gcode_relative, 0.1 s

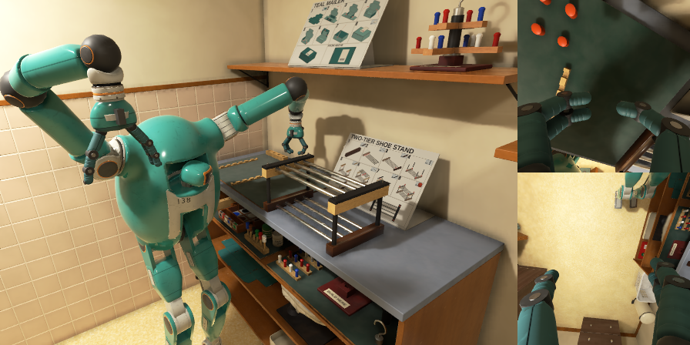R 400 -308 1252, 0 0 -100, -1 100 0, 126, tips 0 -75 146, 12 74 147, -12 74 147. L 43 662 970, 0 -3 -100, 98 20 -1, 31, tips 0 25 129, 12 -24 131, -12 -23 130. Base. Camera 1102 -540 1485, -70 62 -36, 68 73 -4

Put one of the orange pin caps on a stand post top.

T2 G91 G1 X-12.5 Y15.8 Z-10.8 A0.2 B-0.3 C3.1 S31.7
